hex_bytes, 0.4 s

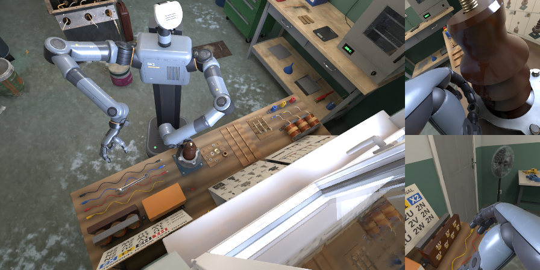R -294 1019 399, 36 76 -54, -84 1 -55, 72, tips 17 2 124, 28 91 125, 6 91 124, -13 40 66. L 41 1226 564, 5 99 -15, -87 -3 -48, 4, tips 17 -31 107, 25 -58 109, 6 -45 63, -14 -42 57. Base. Camera 1344, 11 88 46, 99 -12 0

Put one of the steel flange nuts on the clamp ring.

8008008008008008004058008008008008008008008008008008008008068047E47F97FA819FFF800800800800800800800800800800800800800800800
